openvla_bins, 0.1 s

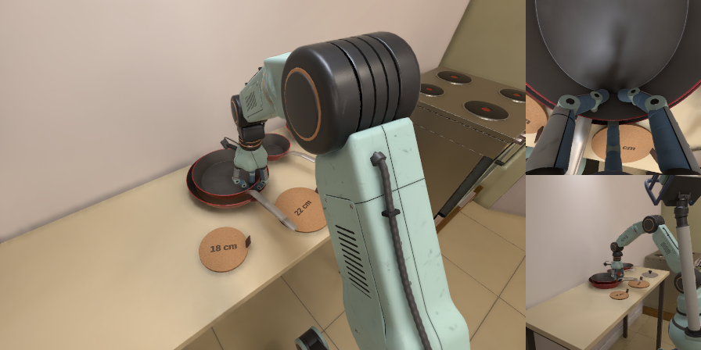R -34 27 740, -1 72 70, 89 -31 34, 17, tips 0 -16 146, 14 8 147, -14 8 146. Base. Camera 571, 0 -72 -69

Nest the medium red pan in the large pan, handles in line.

129 127 125 128 128 128 33 128 128 128 128 128 128 128 128 128 128 128 128
